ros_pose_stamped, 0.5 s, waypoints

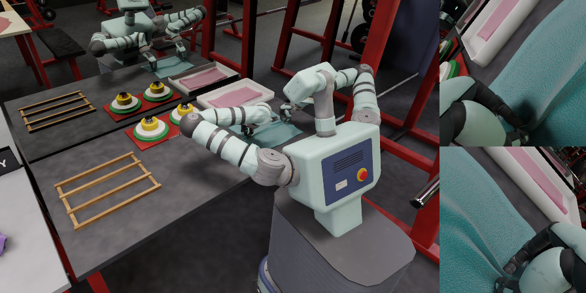R 492 -132 13, 0 0 -100, 100 6 0, 0, tips 13 30 102, 14 45 102, 5 37 57. L 478 89 13, 0 0 -100, -100 -6 0, 0, tips 12 -32 102, 14 -44 103, 6 -37 54. Base. Camera -420 720 840, 68 -37 -63, -49 -87 -1
right_pose: {position: {x: 0.4919, y: -0.1320, z: 0.0134}, orientation: {x: -0.685, y: -0.729, z: -0.001, w: 0.000}}
right_gripper: {position: 0.0000}
right_thumb: {thumb_x: 0.0134, thumb_y: 0.0302, thumb_z: 0.1021}
right_index: {index_x: 0.0142, index_y: 0.0453, index_z: 0.1021}
right_middle: {middle_x: 0.0055, middle_y: 0.0367, middle_z: 0.0566}
left_pose: {position: {x: 0.4780, y: 0.0886, z: 0.0131}, orientation: {x: 0.728, y: -0.686, z: -0.001, w: 0.000}}
left_gripper: {position: 0.0000}
left_thumb: {thumb_x: 0.0122, thumb_y: -0.0320, thumb_z: 0.1023}
left_index: {index_x: 0.0143, index_y: -0.0441, index_z: 0.1029}
left_middle: {middle_x: 0.0055, middle_y: -0.0369, middle_z: 0.0540}
base: {forward: 0.0000, left: 0.0000, turn_left: 0.000}

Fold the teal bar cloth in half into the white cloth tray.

right_pose: {position: {x: 0.4946, y: -0.1324, z: 0.0313}, orientation: {x: -0.685, y: -0.728, z: 0.000, w: 0.000}}
right_thumb: {thumb_x: 0.0184, thumb_y: 0.0633, thumb_z: 0.0834}
right_index: {index_x: 0.0204, index_y: 0.0163, index_z: 0.0844}
right_middle: {middle_x: 0.0055, middle_y: 0.0378, middle_z: 0.0530}
left_pose: {position: {x: 0.4794, y: 0.0885, z: 0.0313}, orientation: {x: 0.728, y: -0.686, z: -0.002, w: 0.001}}
left_thumb: {thumb_x: 0.0182, thumb_y: -0.0661, thumb_z: 0.0825}
left_index: {index_x: 0.0214, index_y: -0.0140, index_z: 0.0821}
left_middle: {middle_x: 0.0055, middle_y: -0.0376, middle_z: 0.0531}
base: {forward: 0.0000, left: 0.0001, turn_left: 0.000}
